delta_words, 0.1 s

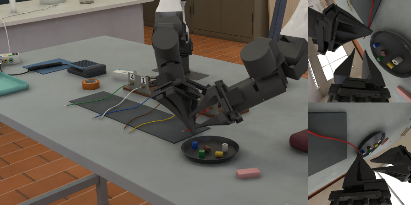R 69 444 1070, 14 72 -68, 81 -48 -34, 0. L 76 405 1028, -90 43 5, 36 80 -47, 25. Camera 1293, -1 33 94, 100 4 0

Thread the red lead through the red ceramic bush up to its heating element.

R left 7 up 4 away 6 tipaway 2 cw 7 tipleft 3 L right 4 up 4 near 3 tipnear 3 cw 4 tipright 2
